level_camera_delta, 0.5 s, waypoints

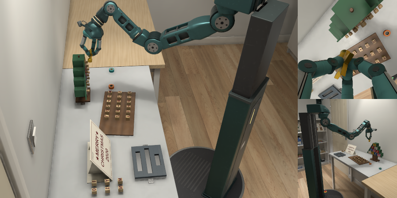R -245 906 1412, -14 99 -9, 90 16 41, 2, tips 0 -15 151, 5 3 152, -5 3 151. Base. Camera 1228, 3 64 76, 100 -4 0

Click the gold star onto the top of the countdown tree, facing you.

R431481554501536502528t500525485i468481469m530482471 B500500500
